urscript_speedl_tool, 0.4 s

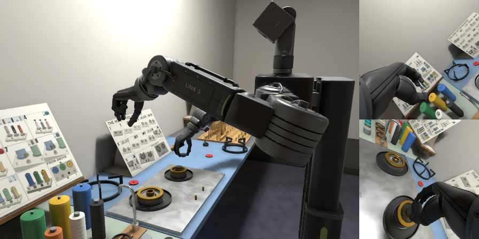R 16 426 1203, 0 100 0, -96 0 -28, 26, tips 13 19 105, 20 57 105, 5 58 105, -9 36 47, -19 35 43. L -146 155 716, -29 94 20, 76 35 -55, 22, tips 13 -22 104, 20 -56 105, 5 -56 105, -8 -34 55, -18 -33 50. Base. Camera 555, 0 21 98, 100 0 0

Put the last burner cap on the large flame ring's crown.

speedl(in_tool([0.150, 0.176, 0.017, 0.01, 0.00, -0.21]), a=5) # right
rq_move(220) # right
set_thumb([0.000, 0.000, 0.000]) # right
set_index([0.000, 0.000, 0.000]) # right
set_middle([0.000, 0.000, 0.000]) # right
set_ring([0.000, 0.000, 0.000]) # right
set_little([0.000, 0.000, 0.000]) # right
speedl(in_tool([-0.001, 0.000, 0.000, 0.00, 0.00, 0.00]), a=5) # left
rq_move(187) # left
set_thumb([0.000, 0.000, 0.000]) # left
set_index([0.000, 0.000, 0.000]) # left
set_middle([0.000, 0.000, 0.000]) # left
set_ring([0.000, 0.000, 0.000]) # left
set_little([0.000, 0.000, 0.000]) # left
set_base([0.000, 0.000, 0.000])
